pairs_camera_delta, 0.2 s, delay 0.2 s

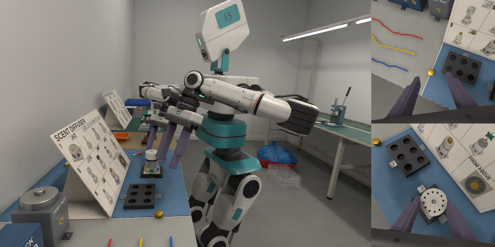R -143 130 942, -30 95 -12, -79 -18 58, 57. L -56 115 664, -34 94 0, -60 -22 77, 60. Base. Camera 449, 5 -97 -24

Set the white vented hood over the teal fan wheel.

R: position x=+0 y=+6 z=+1 grip=-10 | L: position x=+0 y=+0 z=+0 | base forward=+0 left=+0 turn_left=+0.0
